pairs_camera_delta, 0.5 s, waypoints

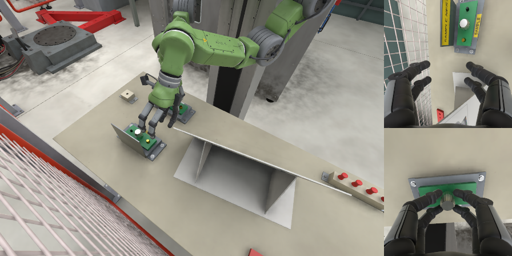R -89 -129 799, -1 57 82, -79 -50 34, 19, tips 18 -18 146, 18 18 146, -18 17 146, -18 -18 147. L -109 -5 560, -30 78 55, 48 -37 79, 70, tips 18 43 146, 18 -43 146, -18 -43 146, -18 43 146. Base. Camera 643, 1 -58 -82

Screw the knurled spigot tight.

R: position x=+0 y=-1 z=+0 rotation rx=+0.7 ry=-33.3 rz=-46.9 grip=-11 thumb thumb_x=+0 thumb_y=+6 thumb_z=+0 index index_x=+0 index_y=-5 index_z=+0 middle middle_x=+0 middle_y=-4 middle_z=+0 ring ring_x=+0 ring_y=+6 ring_z=+0 | L: position x=+0 y=+0 z=+0 grip=+1 thumb thumb_x=+0 thumb_y=+0 thumb_z=+0 middle middle_x=+0 middle_y=+0 middle_z=+0 ring ring_x=+0 ring_y=+0 ring_z=+0
